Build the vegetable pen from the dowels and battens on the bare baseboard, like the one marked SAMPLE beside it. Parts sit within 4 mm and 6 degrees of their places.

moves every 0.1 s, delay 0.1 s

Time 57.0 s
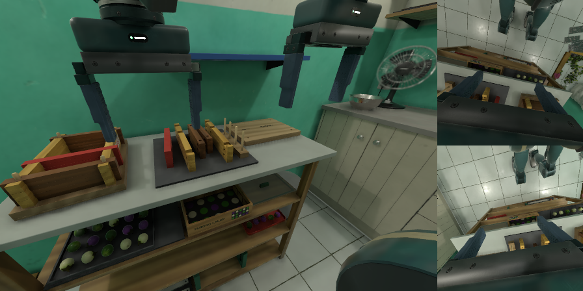C528 R538514318499600500408500460110e595484274 L475523304500600499408500461110e424482250

hold
R500497500 L500497500
R500490500e500491500 L500490500e500491500
R500483500e500482500 L500483500e500482500
R500481500e501479500 L500481500e499478500
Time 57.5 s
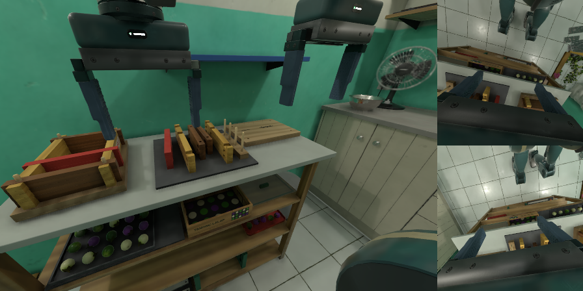C528 R538514318499600500408500460110e594484274 L475522304500600499408500461110e424481250

R500485500e501483500 L500485500e499483500
R500492500e501491500 L500492500e499491500
hold
hold
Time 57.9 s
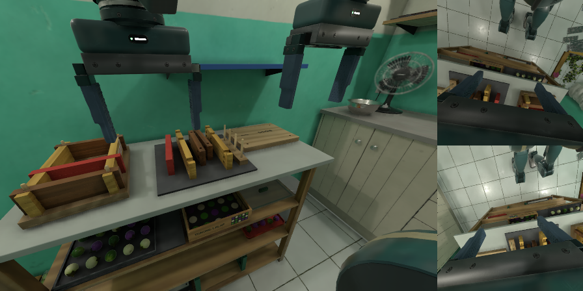C528 R538515318499600500408500460110e595484274 L475523304500600499408500461110e424482250

hold
hold
R500500500500500500460 L493500502500498500500
R500500500500500500460 L484500505500495500500
R500500500500500500460 L469500508500491500500
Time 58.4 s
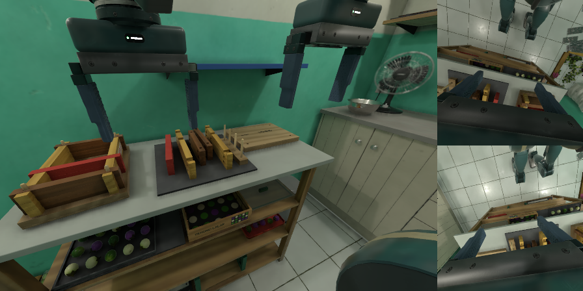C528 R538515318499600500408499460102e595484274 L471523305500600499409500458110e422482250

R500500500500500500460 L454500510500487500500
R499500500500500500460 L437500509500482500500e470505486
R499500500500500500460 L423500507500477500500e466506480
R500500500500500500460 L417499500500476500500e463508476
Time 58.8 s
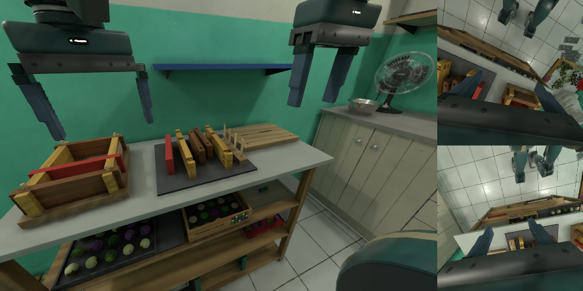C528 R538514318499600500408499460066e595484274 L445523309501600499424500435110e409484245

R500500500500500500464 L416500493500476500500e464509473
L418500484500476500500e466510469
L419500477500476501500e469511467
L421499470500476501500e471512464
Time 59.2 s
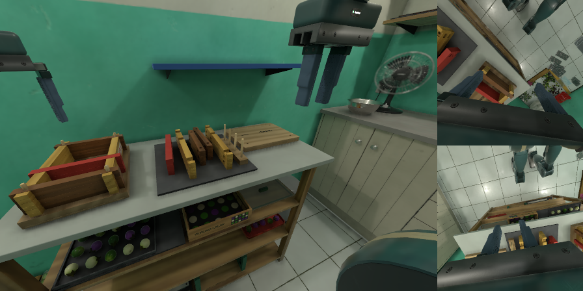C528 R538514318499600500408499460030e595485274 L409523302501600499452500412110e394489231

L425499463500476501500e473513461
L429500455500476501500e476515458
L434500451500476501500e477520460
L447499455500480500500e480522467
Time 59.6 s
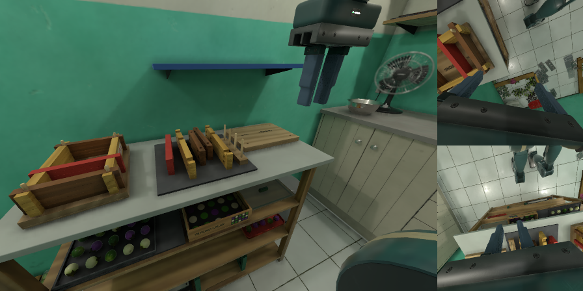C528 R538514318499600500408499460030e595485274 L378523284501600500487500401110e383496214

L461499462500484500500
L475499473499489501500
L486499483499494501500
L494499493
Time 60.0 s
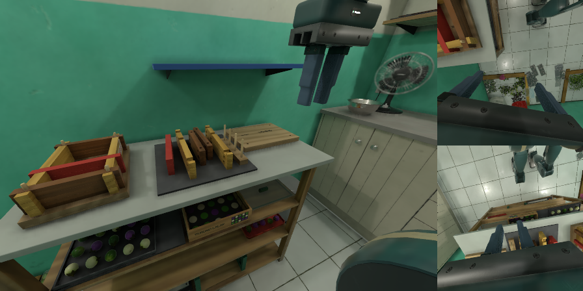C528 R538514318499600500408499460030e595485274 L365523271501600500505500400110e378502205

L499500498
hold
hold
L500499500500499500500
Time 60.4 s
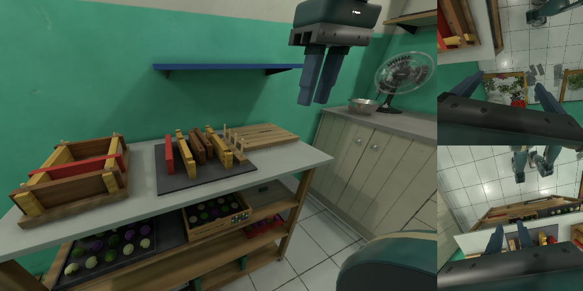C528 R538515318499600500408499460030e595484274 L365523270501600500505500400110e378502205

R501500500500501500500
R503500501500503500500
R507501501500506501500
R510501502500509503500
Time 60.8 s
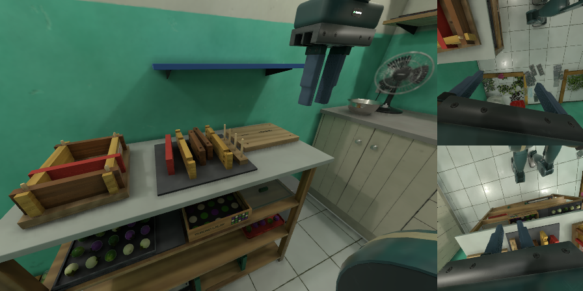C528 R540515318498600500406498467030e596485273 L365523270501600500506500400110e378502205

R513502502500512504500
R516503503499515504500
R518505503499518504500e516514497
R520507503499521505500e519517497
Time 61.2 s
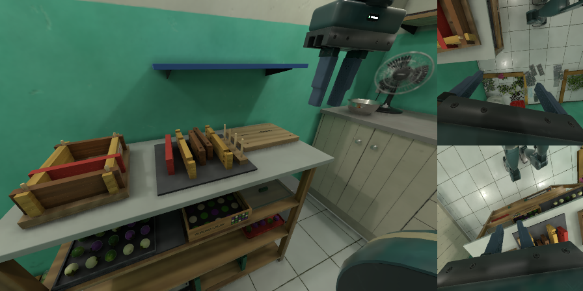C528 R546516320492600500401493487030e602490272 L365523270501600500506500400110e378502205

R521509503498523506500e520519496
R521511503496525507500e520522497
R521514504495526507500e520525498
R520517504493527507500e519528499
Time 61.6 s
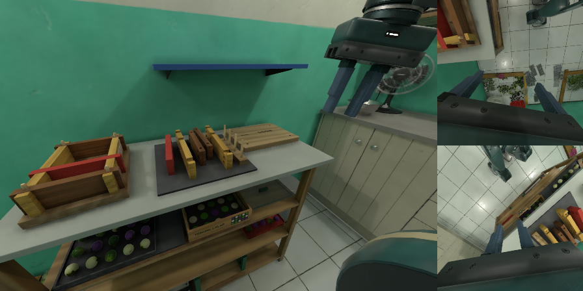C528 R557522321481598500406482530030e611500270 L365523270501600500506500400110e378502205

R518520504492528508500e519531501
R514522504491528508500e518534503
R510524504489528507500e515534506
R505526505487528507500e512536510
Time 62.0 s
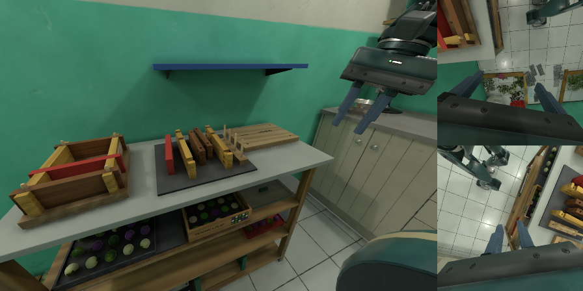C528 R562531323469595496426479564030e619514272 L365523270501600500506500400110e378502205

R499527505486527506500e510537512
R494527505484525505500e506537517
R488527505483524504500e502537521
R482526505483523502500e498535524
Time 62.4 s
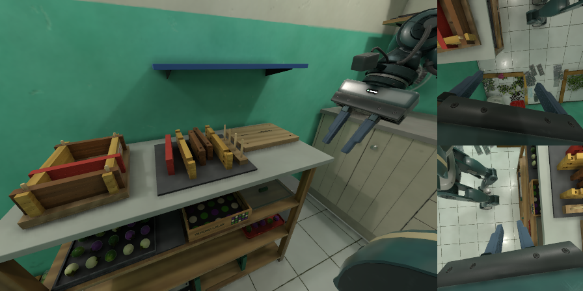C528 R560543325458590488458493591030e621531279 L365523270501600500506500400110e378502205

R477522506484523500500e494532526
R474517508486523499500e490527527
R471513509487523498500e487522528 Le500500500
R468510509488522497500e484517531
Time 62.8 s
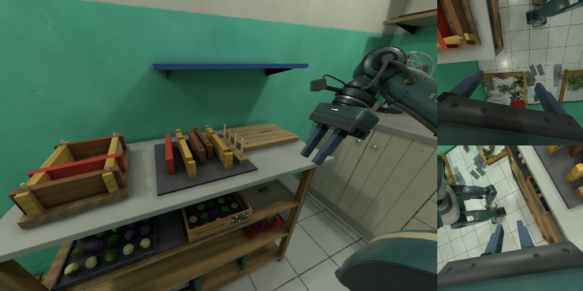C528 R549551328454587483491514599030e618543291 L365523270501600500506500400110e378502205

R463506508488522495500e480511533 Le500500500
R462504506490520493500e478504533
R463501504492520492500e478498530
R464499502494520492500e477494528
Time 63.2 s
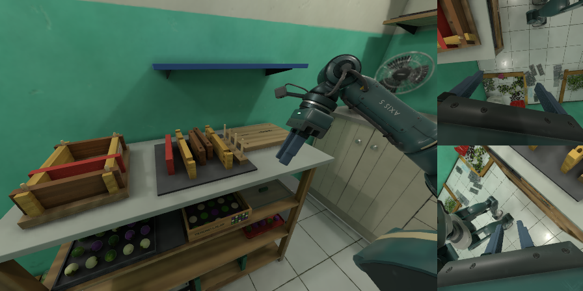C528 R530553331458589484527529592030e608546305 L365523270501600500506500400110e378502205

R465498501496519491500e475490526 Le500500500
R466497500498519491500e474485523
R468495498499519491500e475480520
R472495497501519491500e476480517
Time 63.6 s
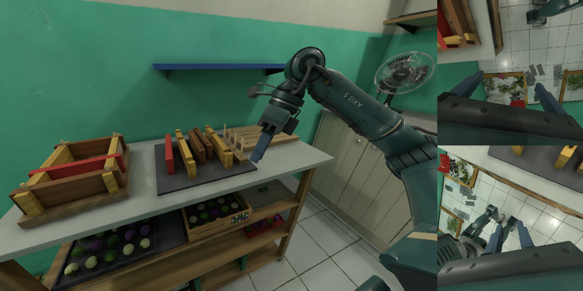C528 R517551330467594490552527581030e596539315 L365523270501600500506500400110e378502205

R475495498503518492500e478478513
R477495498504518493500e479477510
R480494498505517494500e479476508
R483495498506516494500e482476505
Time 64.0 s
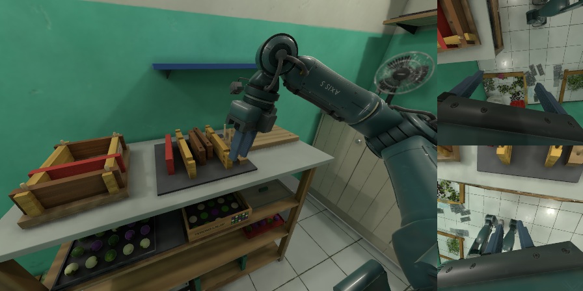C528 R507549329477597504575515565030e586529320 L365523270501600500506500400110e378502205

R486495498506515495500e484478503
R488496499506514496500e486480501
R490496500506512497500e488482500
R493496500505510498500e490484499
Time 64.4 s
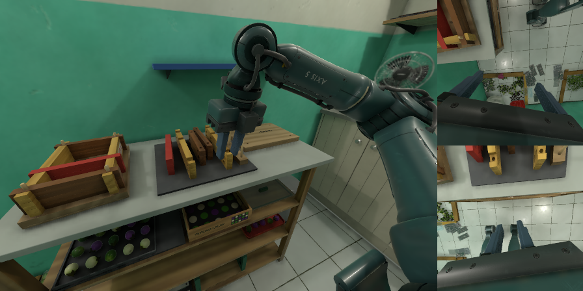C528 R501547329486598517587505548030e580520321 L365523270501600500506500400110e378502205

R494497500504508498500e492487499
R496498500504506499500e494491499
R497498500503505499500e496493499
hold
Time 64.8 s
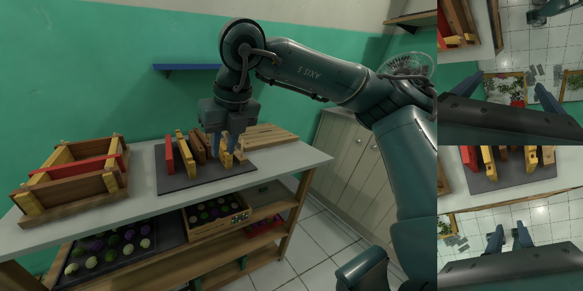C528 R499546329490597523592500539030e577515321 L365523270501600500506500400110e378502205

hold
R500500500500500500500
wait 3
B501497502
B502494504
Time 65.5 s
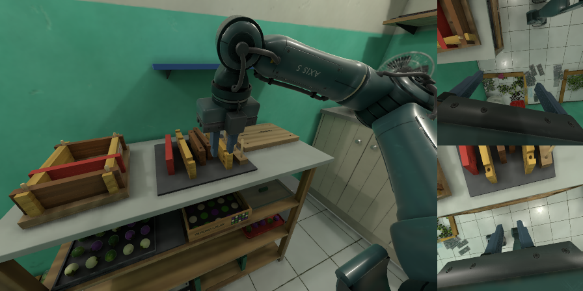C528 R499546329490597524592500539030e577515321 L365523270501600500506500400110e379502205

L501500501 B502491506
B503487507
B504484509
B505481511
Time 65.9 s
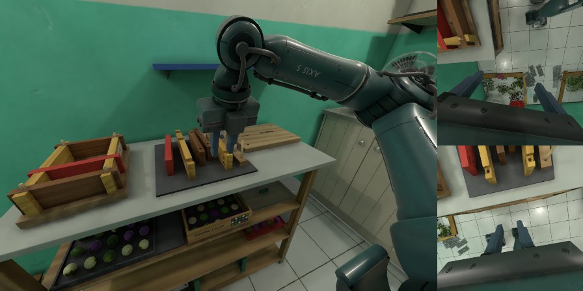C528 R499546329490597524592500539030e577515322 L365523271501600500506500400110e379502205

B506479514
B506476515
L500500500 B507474516
B508471518
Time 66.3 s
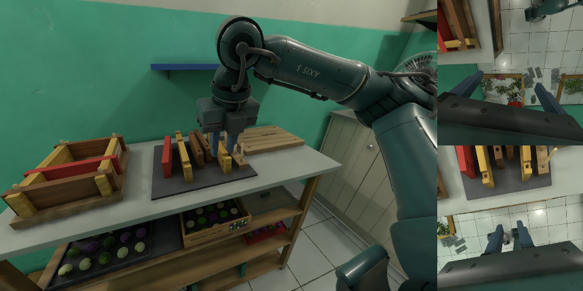C528 R499546329490597524592500539030e577515322 L365523271501600500506500400110e380502205

B508469519
B508467520
R500500500 B509466521
B510464522
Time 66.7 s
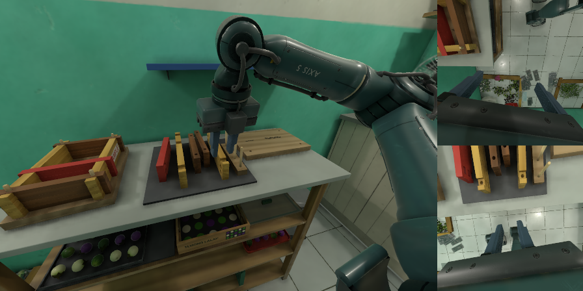C528 R499546329490597524592500539030e577515323 L365523271501600500506500400110e380502205

B510463523
B510462524
B511462524
B511462524
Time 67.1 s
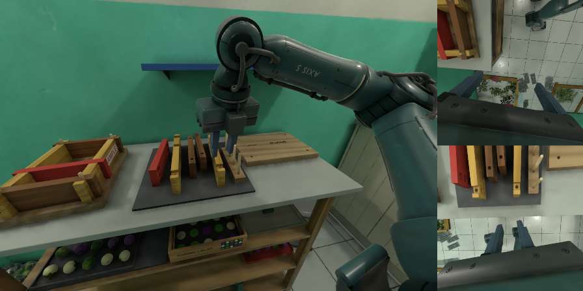C528 R499546329490597524592500539030e577515323 L365523271501600500506500400110e380502205

B511462523
B510462523
B510462523
B510463523
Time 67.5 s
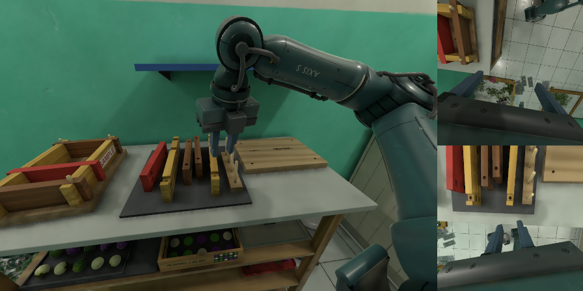C528 R499546329490597524592500539030e576515321 L365523271501600500506500400110e378502205

B510464522
B509466522
B509467521
B508469519
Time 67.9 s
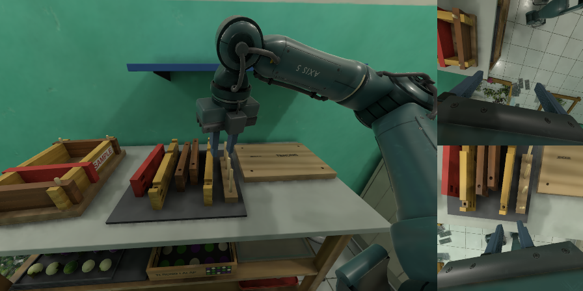C528 R499546329490597524592500539030e576515321 L365523271501600500506500400110e378502205

B508471517
B507474516
B506476515
B505478514
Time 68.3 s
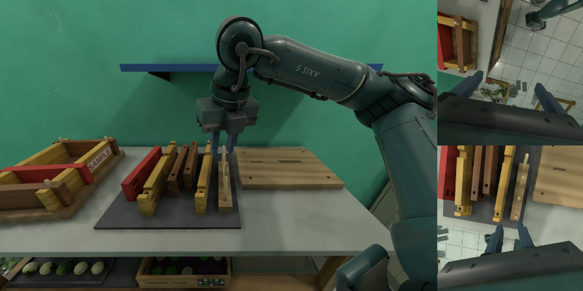C528 R499546329490597524592500539030e576515321 L365523271501600500506500400110e378502205

B505481512
B504484510
B503488507
B503491505
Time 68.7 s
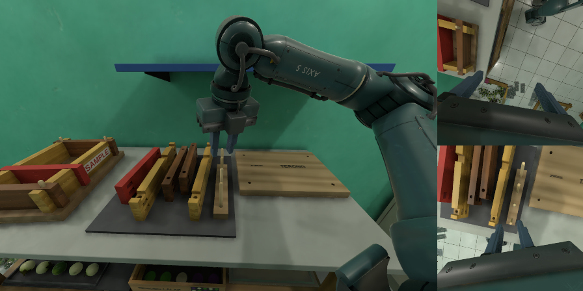C528 R499546329490597524592500539030e577515321 L365523271501600500506500400110e379502205

B502494504
hold
hold
hold
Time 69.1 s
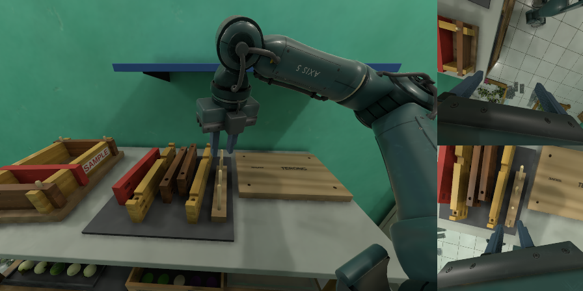C528 R499546329490597524592500539030e576515320 L365523271501600500506500400110e378502205

hold
hold
hold
R500493500
R500487500
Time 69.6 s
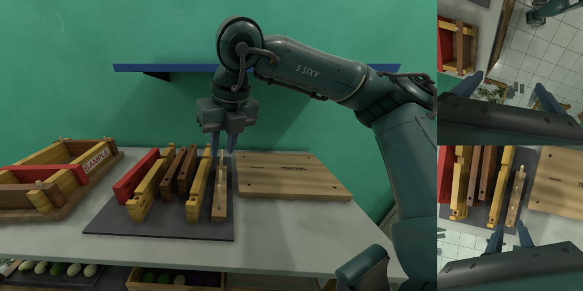C528 R499546329490597524592500539030e576514320 L365523271501600500506500400110e378502205

R500484499
R500486499500501500500e499488495
R499497499500505500500e501488494
R499511498500509500500e501495497
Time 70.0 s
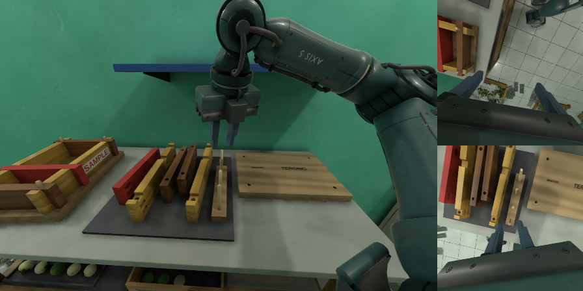C528 R499540328491597524593500537030e576510319 L365523271501600500506500400110e378502205

R499526496500514500500e499502501
R498535494500519501500
R498537493500521501500
R498534493500519500500
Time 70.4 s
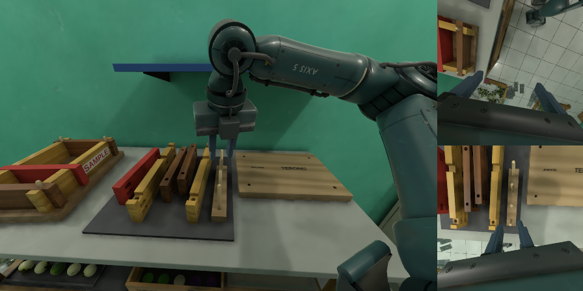C528 R498552326496597525599501514030e574512320 L365523271501600500506500400110e378502205

R498525495500514500500
R499515497500509500500
hold
R500502500
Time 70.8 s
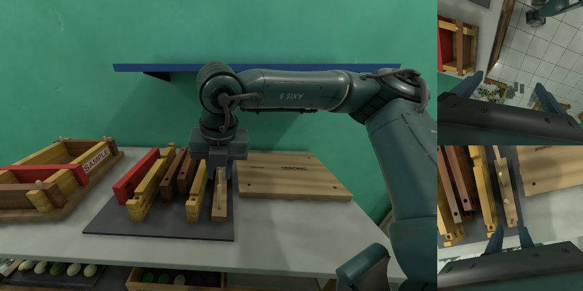C528 R498561324501597525600500496030e572513321 L365523271501600500506500400110e378502205

hold
hold
hold
R500506500
R500514500
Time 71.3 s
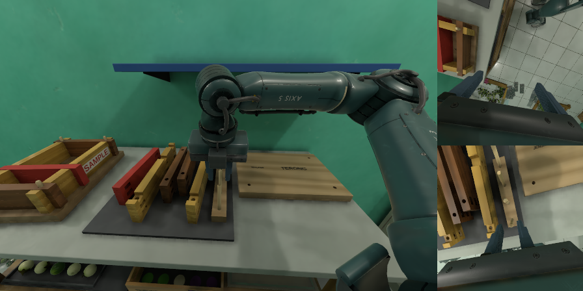C528 R498562324501597525600501496030e572514322 L365523271501600500506500400110e378502205

R500523500
R500527500
R500524500
R500517500500500501471
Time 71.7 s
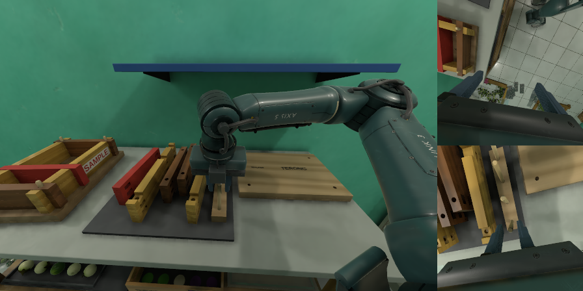C528 R498574324500597525600501496030e572518324 L365523271501600500506500400110e378502205

R500509500
R500503500500500500500
hold
hold
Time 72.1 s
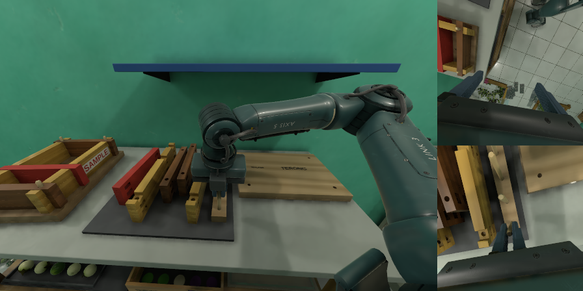C528 R498575324500597525600501496010e572519324 L365523271501600500506500400110e378502205

hold
R500498500
R500493500
R500486500e501491496
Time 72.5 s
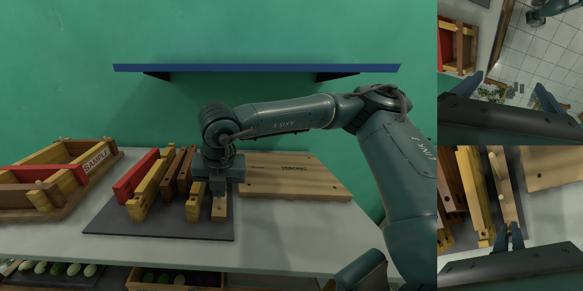C528 R498574324500597525600501496009e572519324 L365523271501600500506500400110e378502205

R502478500
R506474501500501500500
R516480504500503500500
R528490506500505500500
